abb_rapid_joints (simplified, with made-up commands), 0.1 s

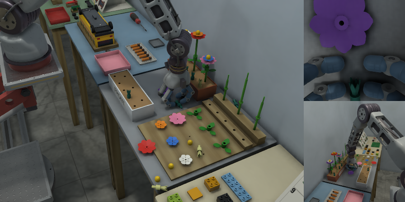R joints 38 50 99 1 31 -38, 739 -351 -2, 0 1 -100, 100 -2 0, 21, tips 18 -19 130, 18 19 131, -18 18 131, -18 -19 131. Torso joints 408. Base. Camera 282 -1105 734, 33 69 -64, 90 -43 0
MoveAbsJ [37.8,49.7,99.3,0.9,31.4,-37.6], v10, fine, tool0;
g_MoveTo 21.3;
Set_thumb [18.3,-18.7,130.4];
Set_index [18.4,18.6,130.6];
Set_middle [-18.4,18.5,130.6];
Set_ring [-18.4,-18.8,130.6];
Set_torso [407.8];
Set_base [0.0,0.0,0.0];

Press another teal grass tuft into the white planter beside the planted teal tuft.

g_MoveTo 12.1;
Set_thumb [18.3,-14.0,130.5];
Set_index [18.4,13.9,130.6];
Set_middle [-18.4,13.6,130.6];
Set_ring [-18.4,-14.0,130.6];
